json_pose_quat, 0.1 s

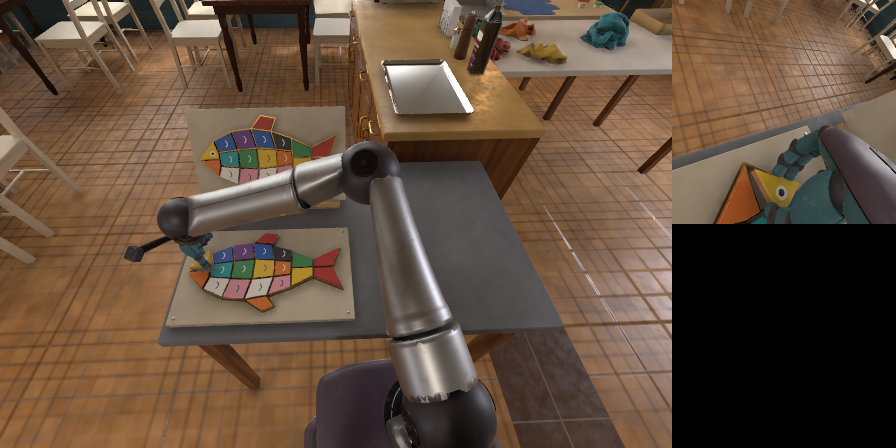R 434 470 53, -13 -12 -98, 79 58 -17, 28, tips 15 24 124, 23 64 125, 6 69 125, -10 43 56, -22 42 51. Base. Head -3 52. Camera 18 151 704, 62 -3 -79, -5 -100 0
{"arm": {"position": [0.434, 0.470, 0.053], "rotation": [0.029, -0.449, -0.889, 0.083], "gripper": 0.028, "thumb": [0.015, 0.024, 0.124], "index": [0.023, 0.064, 0.125], "middle": [0.006, 0.069, 0.125], "ring": [-0.010, 0.043, 0.056], "little": [-0.022, 0.042, 0.051]}, "base": [0.000, 0.000, 0.000], "head": [-0.049, 0.903]}

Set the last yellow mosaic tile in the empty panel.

{"arm": {"position": [0.434, 0.475, 0.050], "rotation": [0.033, -0.499, -0.862, 0.082], "gripper": 0.012, "thumb": [0.015, 0.033, 0.122], "index": [0.023, 0.061, 0.124], "middle": [0.006, 0.063, 0.123], "ring": [-0.010, 0.042, 0.056], "little": [-0.021, 0.041, 0.052]}, "head": [-0.052, 0.902]}
